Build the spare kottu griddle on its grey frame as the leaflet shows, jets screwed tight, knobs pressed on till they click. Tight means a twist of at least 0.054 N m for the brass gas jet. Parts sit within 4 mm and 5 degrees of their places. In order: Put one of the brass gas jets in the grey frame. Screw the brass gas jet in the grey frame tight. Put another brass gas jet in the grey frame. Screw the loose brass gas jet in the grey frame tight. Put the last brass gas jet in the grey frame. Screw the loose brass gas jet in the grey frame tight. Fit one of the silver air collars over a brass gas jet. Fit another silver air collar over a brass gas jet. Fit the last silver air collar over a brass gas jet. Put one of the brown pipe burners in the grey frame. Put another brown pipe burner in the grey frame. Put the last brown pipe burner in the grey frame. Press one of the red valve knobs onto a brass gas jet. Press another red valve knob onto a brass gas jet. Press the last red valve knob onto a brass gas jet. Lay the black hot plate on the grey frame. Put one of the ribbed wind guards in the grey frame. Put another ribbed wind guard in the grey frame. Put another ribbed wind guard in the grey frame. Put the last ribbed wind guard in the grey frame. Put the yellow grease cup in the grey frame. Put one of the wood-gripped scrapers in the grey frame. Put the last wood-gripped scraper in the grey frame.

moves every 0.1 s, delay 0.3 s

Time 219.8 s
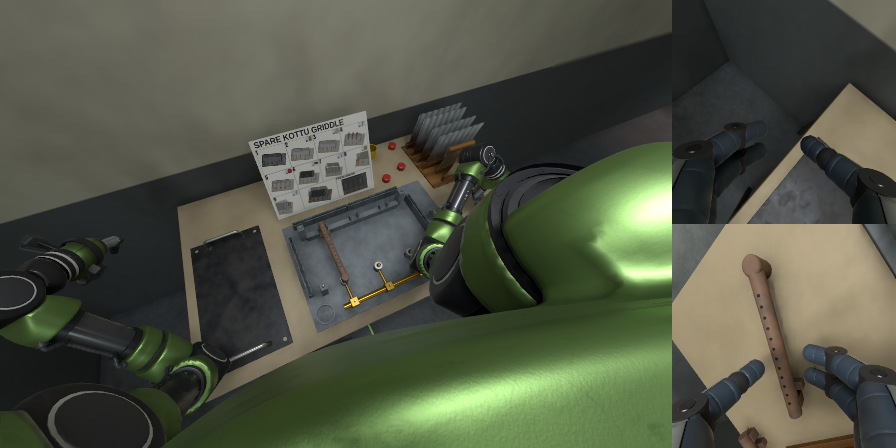C561 R643670370533594495406533504035t500474646i512525646m488526647e565646299 L361626297454583531548494588030t500524645i512477647m488477647e422650238

hold
hold
R503511499
R506522499t500504500i500497500m500496500
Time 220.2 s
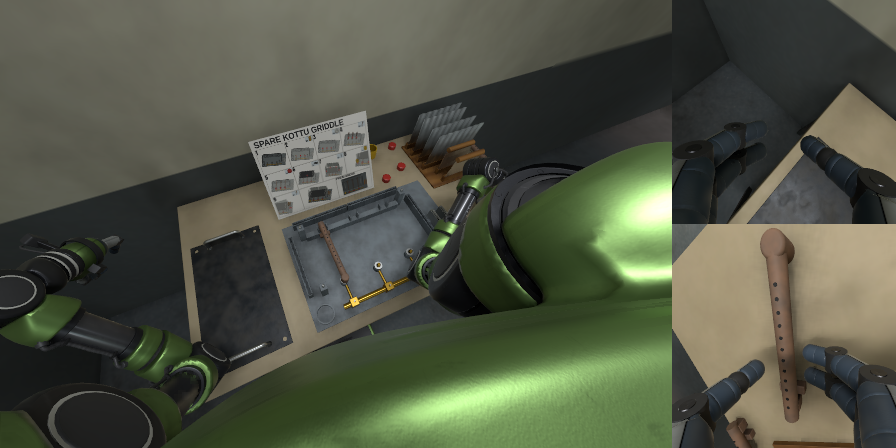C561 R644672369535594502406535496035t500474646i512525646m488526647e564647297 L361627298454583531548494588030t500524645i512477647m488477647e422650238

R509531499t500505500i500496500m500495500
R510530499t500505500m500495500
R507520499t500505500i500496500m500495500
R504510499t500505500i500496500m500495500
